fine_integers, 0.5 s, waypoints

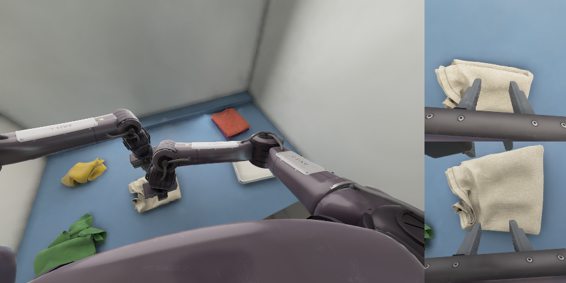R 340 179 89, 11 33 -94, 26 -92 -29, 46. L 460 213 90, -1 5 -100, 25 -97 -5, 46. Base. Camera 130 -10 690, 59 -9 -81, -16 -99 0
33979,17865,8941,-27954,-3444,-2129,4609,46044,21290,8985,-30707,-3888,94,4645,0,0,0

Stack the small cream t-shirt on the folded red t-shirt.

35715,10856,6346,-28486,-3531,-1325,4609,47847,13963,6375,-28677,-3670,460,4645,-14,0,-4
